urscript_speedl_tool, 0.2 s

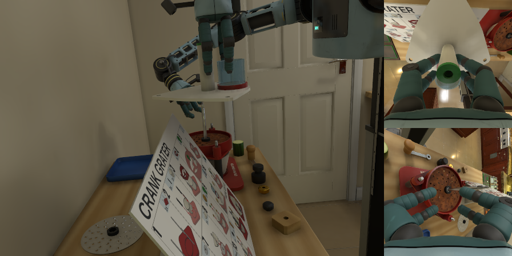R 0 216 940, 50 62 -60, -4 -68 -73, 34, tips 18 -25 109, 19 25 110, -19 25 110, -19 -25 110. L 43 44 572, 0 100 0, 0 0 100, 20, tips 19 18 131, 19 -18 131, -19 -29 130, -19 30 131. Base. Camera 414, -3 27 96, 99 10 0

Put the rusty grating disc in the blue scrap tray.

speedl(in_tool([-0.026, 0.060, 0.048, -0.21, 0.28, 1.36]), a=5) # right
rq_move(178) # right
set_thumb([0.000, 0.000, 0.000]) # right
set_index([0.000, 0.000, 0.000]) # right
set_middle([0.000, 0.000, 0.000]) # right
set_ring([0.000, 0.000, 0.000]) # right
speedl(in_tool([0.000, 0.000, 0.000, 0.00, 0.00, 0.00]), a=5) # left
rq_move(244) # left
set_thumb([0.000, 0.000, 0.000]) # left
set_index([0.000, 0.000, 0.000]) # left
set_middle([0.000, 0.000, 0.000]) # left
set_ring([0.000, 0.000, 0.000]) # left
set_base([0.000, 0.000, 0.00])
